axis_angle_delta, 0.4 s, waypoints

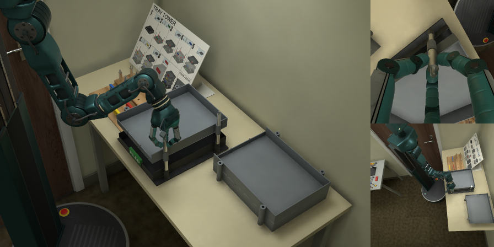R 450 3 191, -3 -2 -100, -90 45 1, 11, tips 0 -14 152, 14 8 153, -11 6 153. Base. Camera 634 -1141 1363, -7 73 -68, 99 10 0

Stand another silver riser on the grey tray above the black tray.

position: 0.0 0.0 0.0; gripper: 1.9; thumb: 0.0 -0.5 -0.1; index: 0.4 0.2 -0.1; middle: -0.5 0.3 -0.1
base: 0.0 0.0 0.0
